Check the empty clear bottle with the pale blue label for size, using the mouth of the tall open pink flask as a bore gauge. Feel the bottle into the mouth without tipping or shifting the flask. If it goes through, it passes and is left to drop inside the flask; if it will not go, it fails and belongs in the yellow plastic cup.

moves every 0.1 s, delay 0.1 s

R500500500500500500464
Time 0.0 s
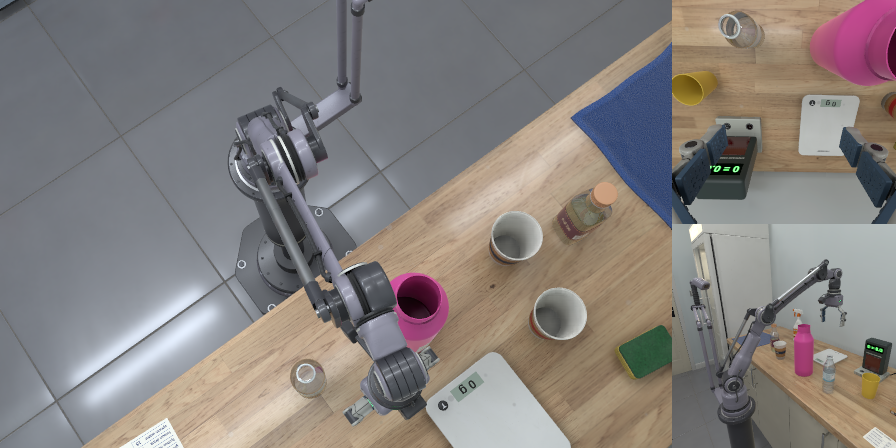C574 R517780270499600501581500559106

R499500501499497500500
R497501503497493499500
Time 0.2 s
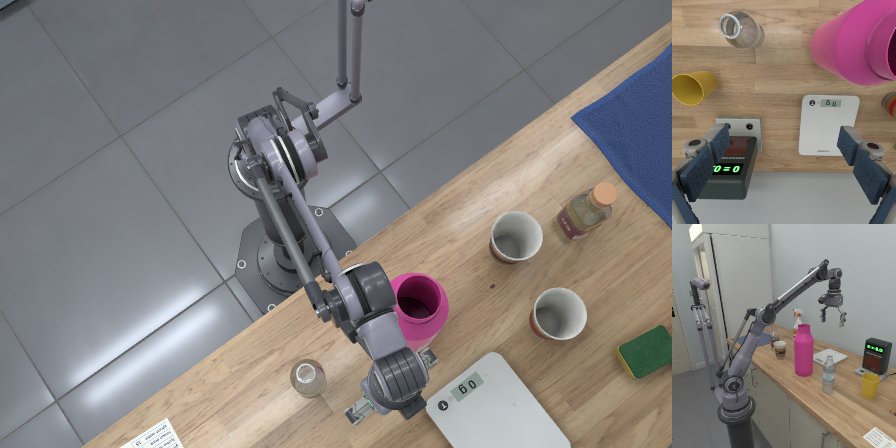C574 R517780270499600500581500559095

R494501507494486498500
R490501510491477497500
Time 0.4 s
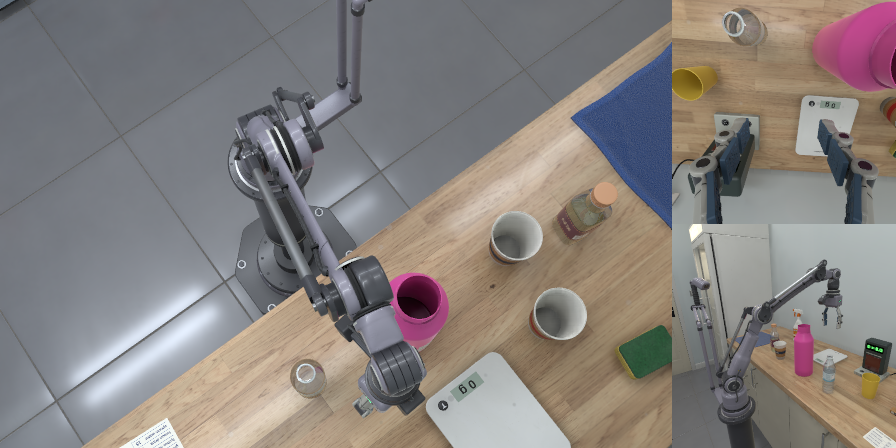C574 R516780271501600498576501565070

R487503514486469499500
R484504517482462501500
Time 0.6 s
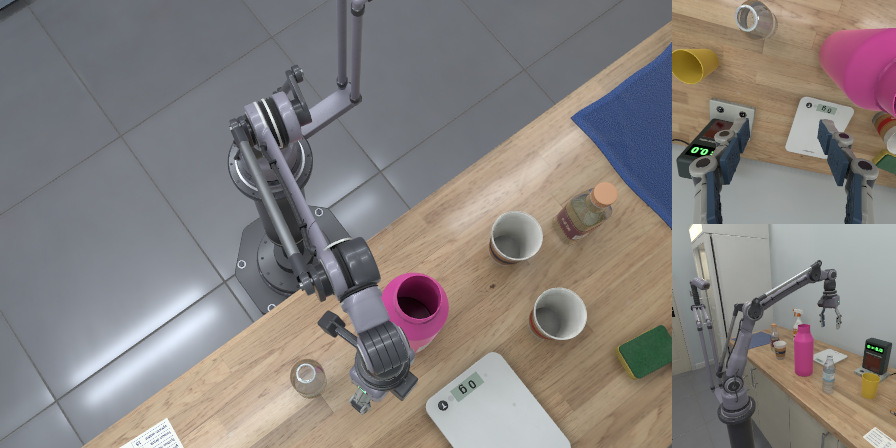C574 R513781273504599490562506579070

R481506519479458504500
R479507518477457507500
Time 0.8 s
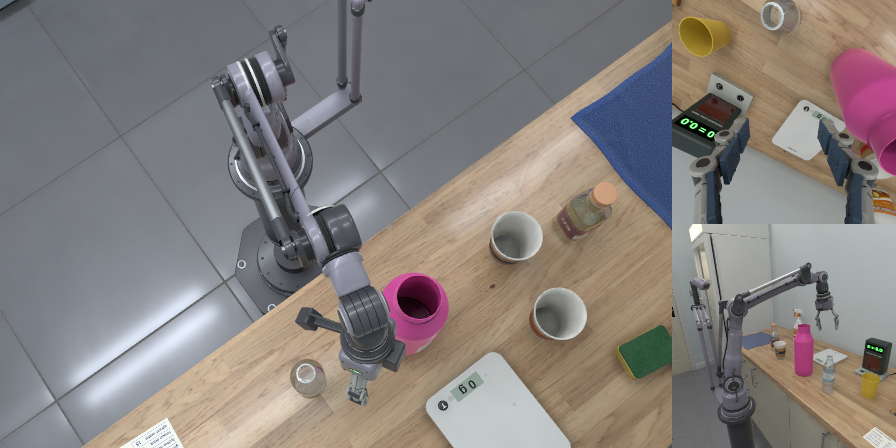C574 R510782277507597477535519592070

R479509517476457512500
R479511517474459516500
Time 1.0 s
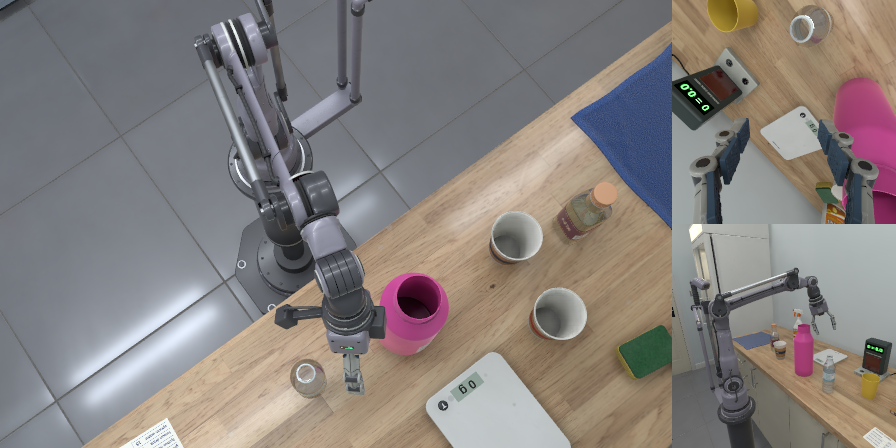C574 R505784281511592463503537593070

R479514516474461520500
R479516514473463524500
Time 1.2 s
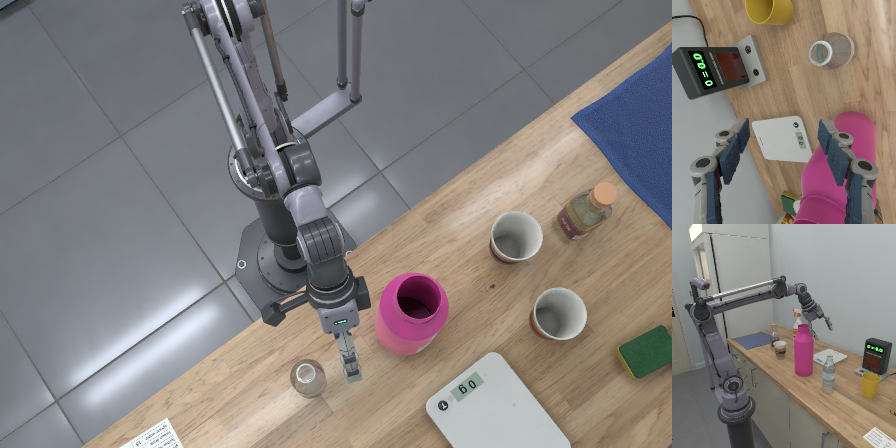C574 R501786285513585449470552580070

R479517512473466527500
R479518510474469531500
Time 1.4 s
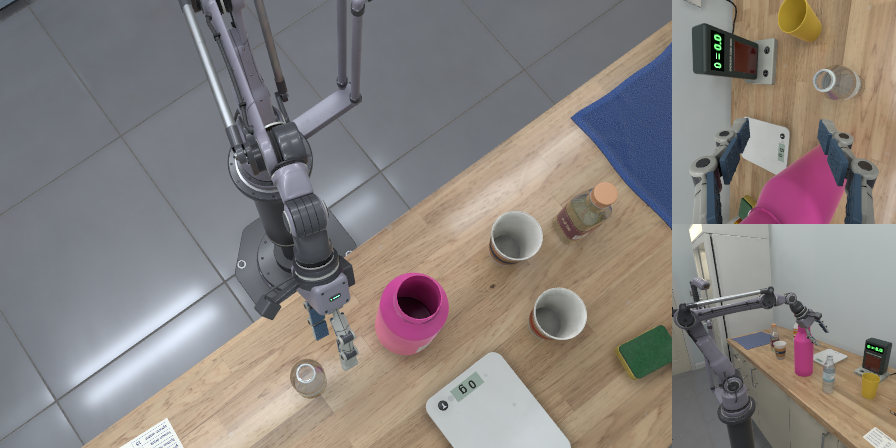C574 R496790288514576436441558556070

R481519508475473533500
R483519507476477534500
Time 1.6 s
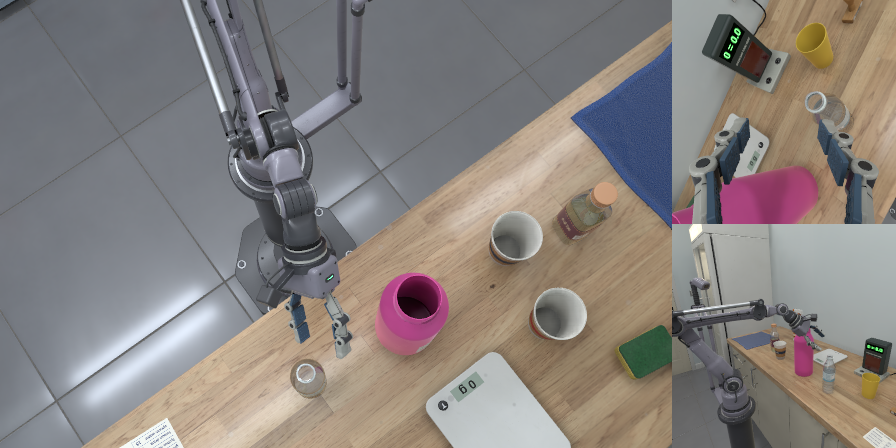C574 R493793289513568428423552536070

R485518505479481533500
R488515503483486528500
